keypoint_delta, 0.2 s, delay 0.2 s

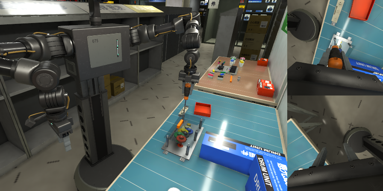R -304 480 522, 0 100 0, -70 0 71, 55. L 261 430 911, 0 100 1, 93 0 -38, 33. Base. Camera 661, 1 45 89, 100 -2 0

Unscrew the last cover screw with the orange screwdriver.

R500500500 L501502501467500531530500468 B500500500
